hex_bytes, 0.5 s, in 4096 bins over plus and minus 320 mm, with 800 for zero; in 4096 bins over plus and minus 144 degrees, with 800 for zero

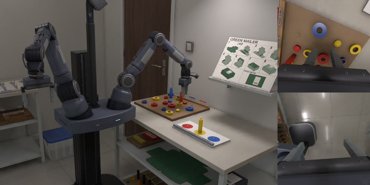R -456 428 1207, 0 100 0, -81 0 -59, 110. L 345 609 1950, 0 100 0, -61 0 -79, 38. Base. Camera 754, 0 30 96, 100 -1 0

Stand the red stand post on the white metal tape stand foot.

7FF7FE7FF80080080000068056C8237FF800516A7C800800800
